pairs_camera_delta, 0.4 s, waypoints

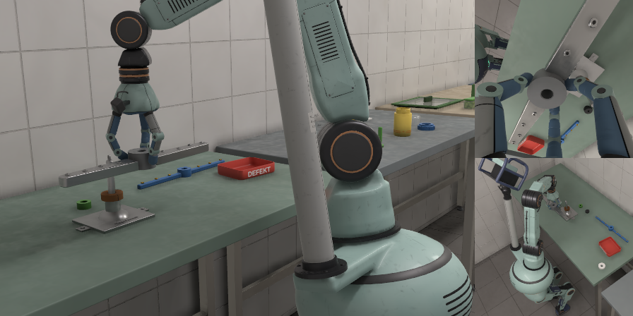R -204 -7 1171, 1 97 23, -75 -14 64, 47, tips 0 -44 146, 21 13 145, -21 14 146. Base. Camera 415, -2 -97 -22

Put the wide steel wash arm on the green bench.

position x=+15 y=+94 z=+9 rotation rx=-0.3 ry=+0.1 rz=-0.3 grip=-15 thumb thumb_x=+0 thumb_y=+22 thumb_z=-5 index index_x=-11 index_y=-14 index_z=-7 middle middle_x=+11 middle_y=-16 middle_z=-8 | base forward=+0 left=+0 turn_left=+0.0
